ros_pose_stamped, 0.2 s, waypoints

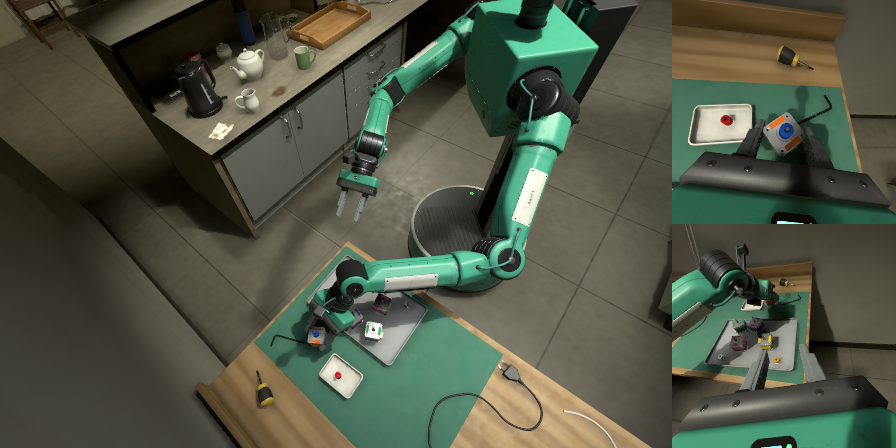R 612 378 984, 41 73 -55, 87 -50 -2, 45. L 729 677 867, 53 39 -75, 59 -81 0, 54. Camera 608 938 1735, 4 -58 -81, -99 6 -10
right_pose: {position: {x: 0.6118, y: 0.3782, z: 0.9842}, orientation: {x: -0.764, y: -0.437, z: -0.406, w: 0.246}}
right_gripper: {position: 0.0448}
left_pose: {position: {x: 0.7286, y: 0.6772, z: 0.8671}, orientation: {x: -0.890, y: -0.292, z: -0.334, w: 0.109}}
left_gripper: {position: 0.0544}

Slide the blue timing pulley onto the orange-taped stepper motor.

right_pose: {position: {x: 0.6117, y: 0.3775, z: 0.9841}, orientation: {x: -0.765, y: -0.439, z: -0.403, w: 0.245}}
left_pose: {position: {x: 0.7284, y: 0.6761, z: 0.8333}, orientation: {x: -0.889, y: -0.291, z: -0.334, w: 0.110}}
left_gripper: {position: 0.0444}
